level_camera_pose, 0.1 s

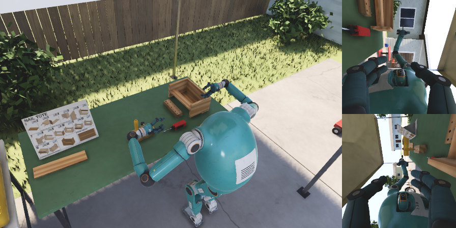R 315 1104 1451, -83 0 -56, 0 100 0, 51, tips 0 -35 146, 12 33 147, -12 34 147. L -2 1139 1126, 82 0 58, 1 -100 0, 50, tips 0 34 145, 12 -33 146, -12 -33 146. Base. Camera 1359, 3 68 73, 100 -5 0
R579776613417500444500600500051t500500500i500500500m500500500 L499785531582500558501400500050t500500500i500500500m500500500 B500500500

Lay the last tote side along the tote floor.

L499785531582501558501400500050i500501500 B506536501
